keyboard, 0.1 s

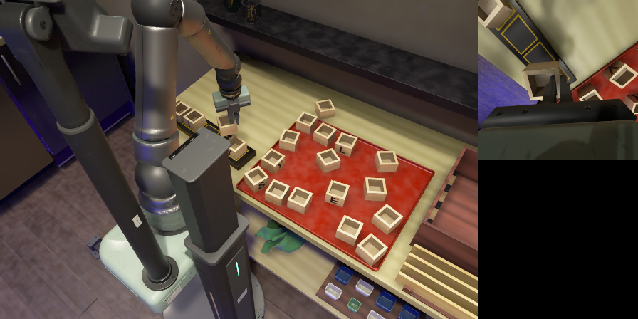R -79 883 914, 1 100 0, 97 -1 24, 6. Base. Camera 1795, -5 76 64, 100 7 0

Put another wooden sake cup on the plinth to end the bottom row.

> a12 w10 q5 x6
